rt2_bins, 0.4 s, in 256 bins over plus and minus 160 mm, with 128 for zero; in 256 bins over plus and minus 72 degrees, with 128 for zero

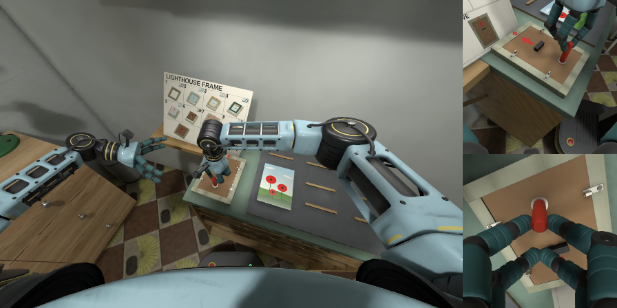R 416 52 77, 0 0 -100, 65 76 0, 10, tips 18 -13 130, 19 13 131, -19 6 128, -19 -6 128. L 445 237 151, 12 -89 -44, -97 -21 16, 112, tips 19 88 117, 19 -88 117, -19 -88 118, -19 87 118. Base. Camera 128 2 602, 60 -1 -80, -1 -100 0

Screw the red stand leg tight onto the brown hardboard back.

0 116 126 127 128 128 38 255 128 128 128 128 128 128 128 128 128 128 128 128 128 128 128 128 128 128 0 128 128 128 128 128 128 128 128 128 128 128 128 128 128 128
